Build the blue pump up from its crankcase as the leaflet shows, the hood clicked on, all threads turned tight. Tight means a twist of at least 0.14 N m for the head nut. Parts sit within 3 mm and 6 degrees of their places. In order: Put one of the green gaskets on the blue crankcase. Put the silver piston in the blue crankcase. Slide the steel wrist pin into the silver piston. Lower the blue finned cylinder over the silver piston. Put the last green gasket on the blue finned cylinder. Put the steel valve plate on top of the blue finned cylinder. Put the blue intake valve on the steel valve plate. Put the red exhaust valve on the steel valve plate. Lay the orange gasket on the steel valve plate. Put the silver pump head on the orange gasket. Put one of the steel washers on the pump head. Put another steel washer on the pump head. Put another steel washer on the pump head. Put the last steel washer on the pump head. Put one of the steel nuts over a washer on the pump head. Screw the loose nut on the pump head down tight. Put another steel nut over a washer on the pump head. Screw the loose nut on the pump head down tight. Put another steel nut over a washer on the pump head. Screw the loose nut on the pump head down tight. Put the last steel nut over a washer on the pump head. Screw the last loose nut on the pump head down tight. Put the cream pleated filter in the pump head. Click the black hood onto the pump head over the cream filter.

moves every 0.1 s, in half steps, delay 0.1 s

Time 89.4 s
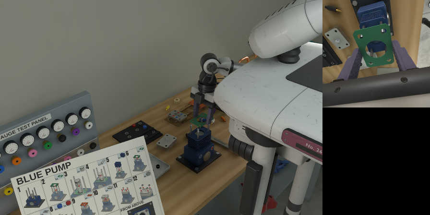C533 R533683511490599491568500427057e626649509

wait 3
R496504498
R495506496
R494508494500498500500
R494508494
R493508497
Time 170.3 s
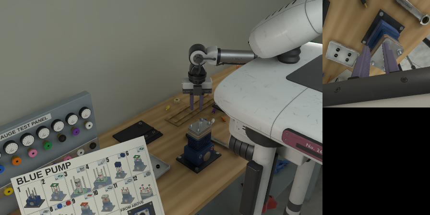C533 R526677524500600499600500498023e618628510

R412538571
R415552569
R417558568
R419562567
R418564565
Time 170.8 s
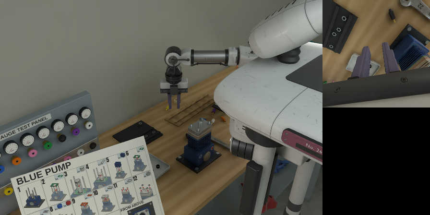C533 R505687542500600499600500498023e596631524

R420564564
R420564564
R421564566
R419564567
R419564567503500501500
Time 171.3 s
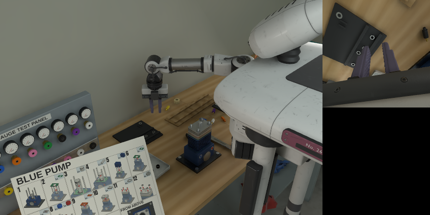C533 R484703558500600499600500498023e574640533

R421564563
R430560558
R441554548
R462544533
R482536516
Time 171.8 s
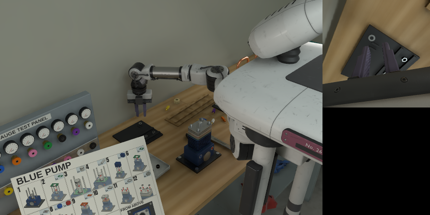C533 R467717572500600499600500498023e551651535

R494522506
hold
hold
hold
R502508499
R502518496
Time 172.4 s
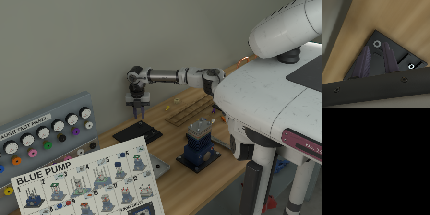C533 R465721573500600500600500498023e547654535

R501528494
R500532496
R501528497
R499520498
R500510500
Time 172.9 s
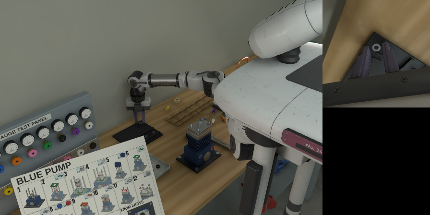C533 R465727572500600500600500498023e548657535

hold
hold
hold
R500500500502498499489
hold
R500500500500500500500
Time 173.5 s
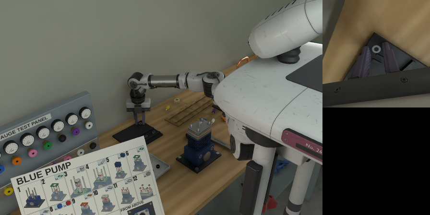C533 R465728572500600501600500499023e548658535

hold
hold
hold
R500488500
R502474499
R512454485
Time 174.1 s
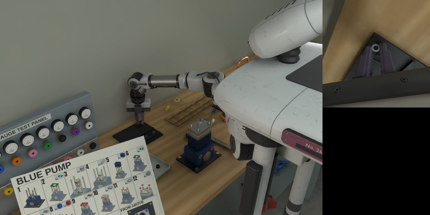C533 R465727572500600500600500498014e548657535

R526444470
R544436449
R559434435
R565434427
R566434424
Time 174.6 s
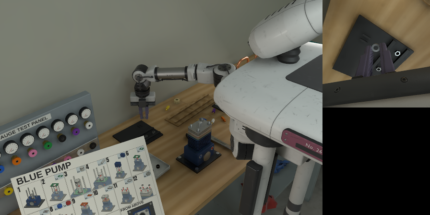C533 R473713563500600501600500498014e560648535

R566434424
R566432424497500499500
R566432424
R566434424
R566434424
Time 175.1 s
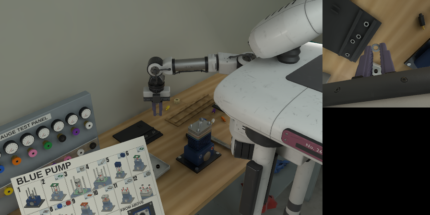C533 R490697544500600501600500498014e580636531

R566434424
R568436423
R569442422e569498471
R570452419e568510472
R572466418498502501500
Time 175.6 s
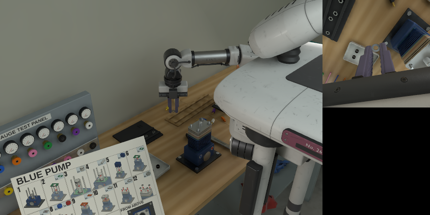C533 R507681525500600501600500499014e598628523

R564490425
R554514436
R534528460
R516530483
R504520495
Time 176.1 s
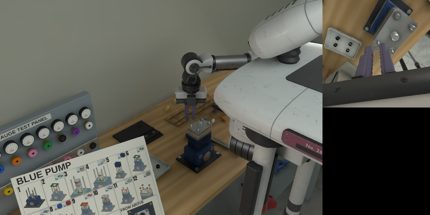C533 R522680508500600501600500498014e612631515

hold
hold
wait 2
R498500501
hold
R498500501
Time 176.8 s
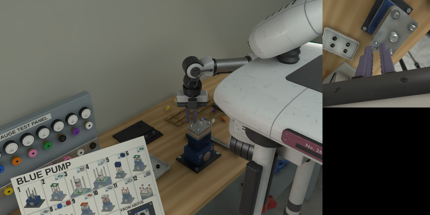C533 R522683507500600500600500498014e613632516

hold
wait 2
R500502500
R500506500500502500500
R498510501
R498512501500502500500
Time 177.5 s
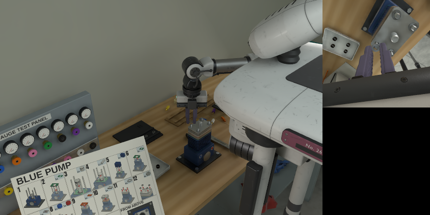C533 R522683508500600500600500497014e612632516

R500512500
R500512500
R501512502
R500512500
R500516500
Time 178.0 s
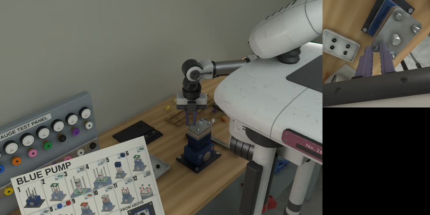C533 R522686508500600500600500496015e612633516

R500518500500500500497
R500514500
hold
R500506500
hold
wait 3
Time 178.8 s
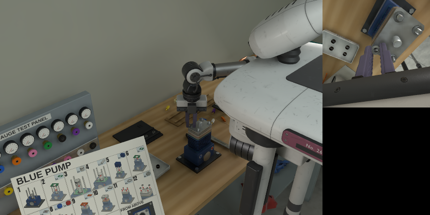C533 R522688508500600500600500496014e613634516

R500500500
hold
hold
hold
R500500500500500500509
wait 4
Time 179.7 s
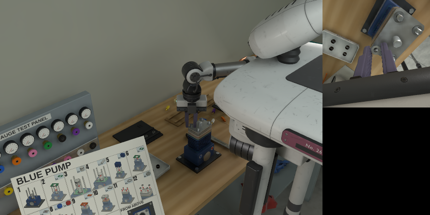C533 R522688508500600500600500496023e613634516

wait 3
R500490500
R500476500
R497454502500496500500
R487436506500492500500
R465430515500484500500
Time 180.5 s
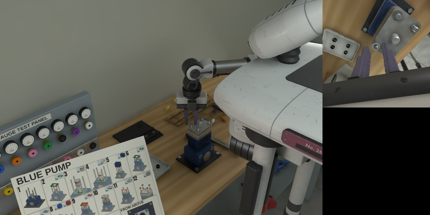C533 R522683508500600500600500497023e612633516

R440440525499480498500
R418476532499476498500
R409516535500476500500
R409546535501476502500
R412562533501476502500
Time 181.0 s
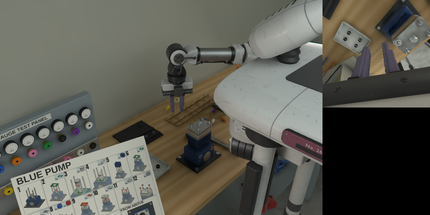C533 R506673514500600499599500515023e596629524

R416570531502476499500e419528533
R417574530502476499500e422532529
R420576531501476502500e426538525
R422578529501476502500
R423578531501476502500
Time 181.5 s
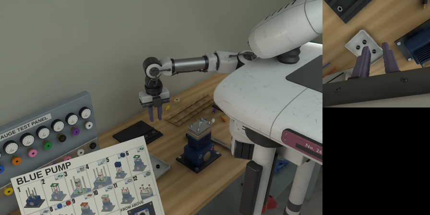C533 R485690522501600500594500535023e575636532

R422576529501476502500
R422576529501476502500
R424576528501476502500
R434570527501478502500
R447560521501482502500
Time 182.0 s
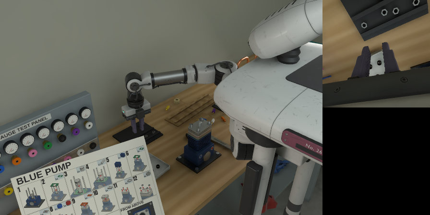C533 R465708529500600500585500553023e556648535

R468546513501488502500
R485534507
R497520502500498500500
R498508501
hold
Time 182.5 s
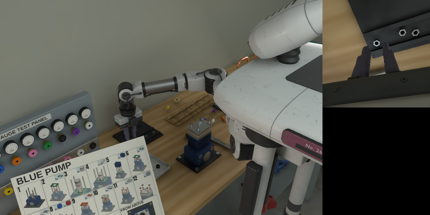C533 R458719532500600500579500561023e548654535

hold
hold
R501508497500502500500
R504518495
R504530495500504500500
R505534497500504500500
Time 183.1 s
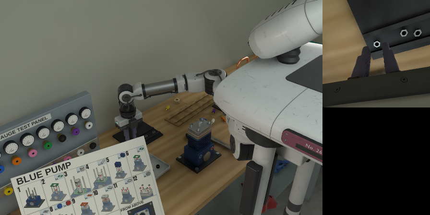C533 R458722532500600500580500560023e548655535

R503530498
R500522500
hold
R500504500
hold
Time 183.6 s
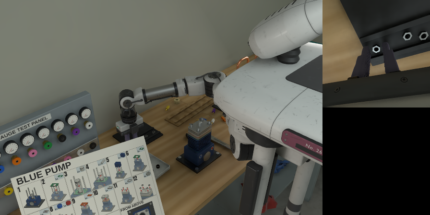C533 R458727531500600500581500559023e549658535

R500500500500502500486
hold
hold
hold
hold
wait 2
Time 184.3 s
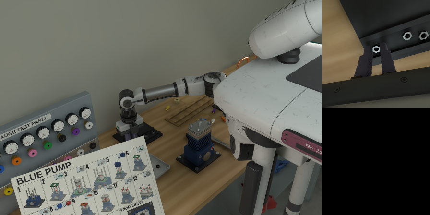C533 R458727531500600500581500558013e549658535

hold
hold
R500500500500500500497
R500500500500500500497
R500500500500500500497
R500500500500500500497
R500500500500500500497
R500500500500500500505
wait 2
R500488500
R504472500
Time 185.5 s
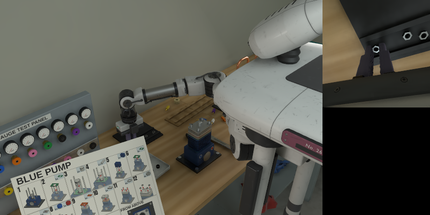C533 R458727531500600500581500558012e549658535

R518454496500498500500
R537444491
R563436484500496500500
R582434480500496500500
R592434478500496500500
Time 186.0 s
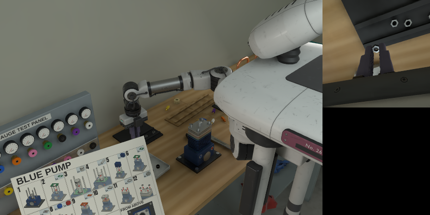C533 R465716530500600500580500560012e556651535

R594434477
R596432476499496498500
R596432476
R594432477499496498500
R594434477497496499500
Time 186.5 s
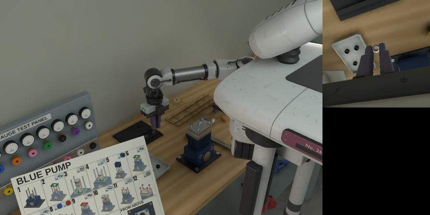C533 R489699524500600501578500562012e580642532

R594434477497494499500
R597434478
R598436477500496500500
R600442476499496498500
R604454474499496498500
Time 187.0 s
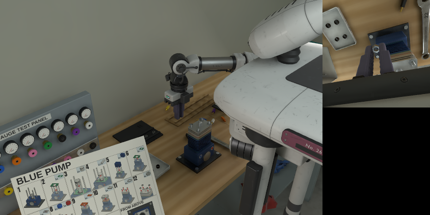C533 R513683518499600500576500565012e604636522

R605466475499496498500e597500428
R594492477e593496422
R577514480499496498500e576506432
R548528487
R523530495
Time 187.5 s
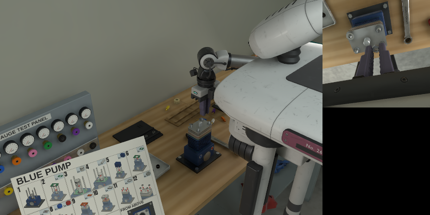C533 R537677512500600500574500567012e626636505

R507520500
hold
hold
hold
R488498500500514500500
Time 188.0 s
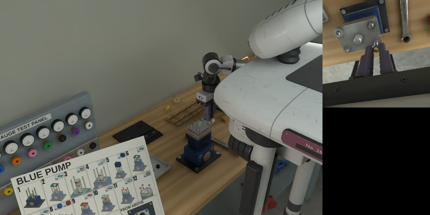C533 R540681512501600500573500568012e629639503

R478496499500528500500
R467494497500542500500
R463494497500550500500
R458496497500554500500e467448511
R457500499499554503500e466454509
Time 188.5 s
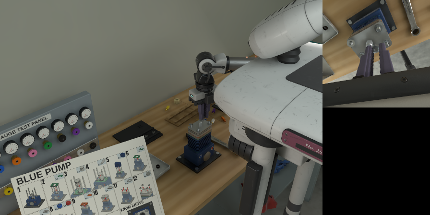C533 R533680511501600500591499542012e624633506

R458504497499554503500e464482522
R461508498500554500500e463498532
R466510498500546500500e467510534
R473508498500536500500e473514528
R486506500500520500500e485516518
